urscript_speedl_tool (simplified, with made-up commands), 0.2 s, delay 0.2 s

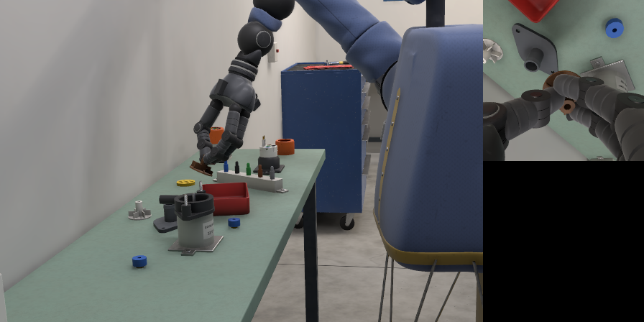R -80 283 1438, -41 88 -24, 68 12 -72, 0, tips 0 -10 175, 15 0 174, -15 17 178. Base. Camera 435, -1 20 98, 100 4 0

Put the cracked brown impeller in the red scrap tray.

speedl(in_tool([0.094, -0.076, 0.004, -0.04, 0.44, 0.50]), a=5)
rq_move(255)
set_thumb([0.000, 0.000, 0.000])
set_index([0.000, 0.000, 0.000])
set_middle([0.000, 0.000, 0.000])
set_base([0.000, 0.000, 0.00])
